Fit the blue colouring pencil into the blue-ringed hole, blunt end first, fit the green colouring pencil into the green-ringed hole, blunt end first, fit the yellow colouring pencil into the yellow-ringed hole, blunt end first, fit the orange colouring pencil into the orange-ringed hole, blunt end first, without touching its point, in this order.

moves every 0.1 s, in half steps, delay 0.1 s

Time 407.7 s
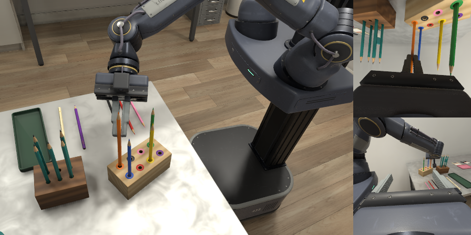C545 R506589464523507403403498477110e535521539 L487612348504549413600501505006e544550438

L507506496
L506506495
hold
hold
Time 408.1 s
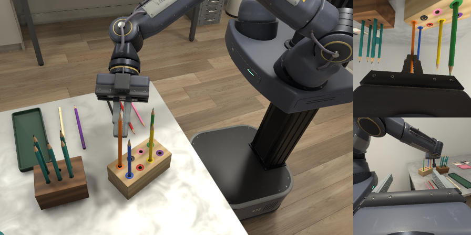C545 R506589464523507403403498477110e535521539 L488612347504549413600501505006e544550438

L502504496
hold
L502506496
L500506497
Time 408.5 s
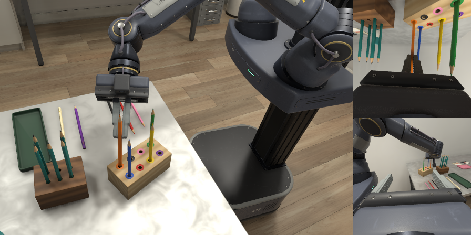C545 R506589464523507403403498477110e535521539 L488612347504549413600501505006e544550437

L500506497
L500506497
L500506497
hold
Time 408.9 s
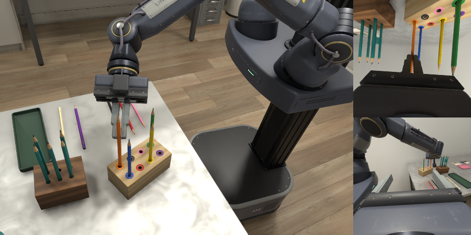C545 R506589464523507403403498477110e535521539 L487612347504549413600500505006e544550437

L500506500
L498506501
hold
L498506501
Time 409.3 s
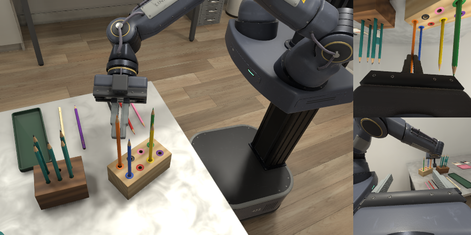C545 R506589464523507403403498477110e535521539 L487612347505549413600500505006e544551437

L498504501
L498506501
L500506503
hold
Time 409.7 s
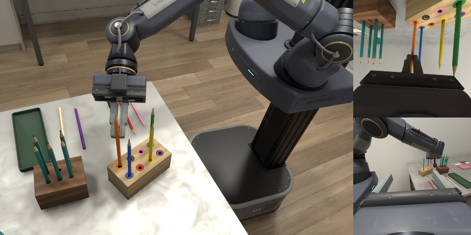C545 R506589464523507403403498477110e535521539 L486612347505549413600500505006e544551436

L501506504
hold
L506506500
L507506499
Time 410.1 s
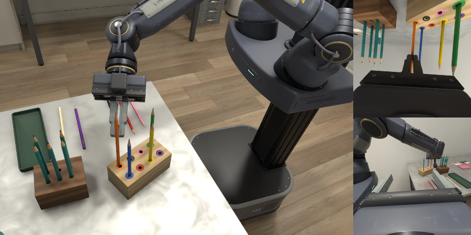C545 R506589464523507403403498477110e535521539 L486612348504549413600501505006e544551437

L507506502
L507504502
L507506499
L507506499
